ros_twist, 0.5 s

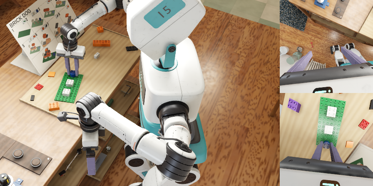R 442 -351 38, 0 0 -100, 98 -21 0, 30. L 337 283 269, 0 0 -100, 0 -100 0, 128. Base. Camera 300 973 1338, -10 -67 -74, -99 8 7

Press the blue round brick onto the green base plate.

right_twist: {linear: {x: 0.000, y: 0.001, z: -0.008}, angular: {x: 0.00, y: 0.00, z: 0.00}}
right_gripper: {position: 0.000}
left_twist: {linear: {x: 0.000, y: 0.000, z: 0.000}, angular: {x: 0.00, y: 0.00, z: 0.00}}
left_gripper: {position: 0.128}
cmd_vel: {linear: {x: 0.000, y: 0.000}, angular: {z: 0.000}}
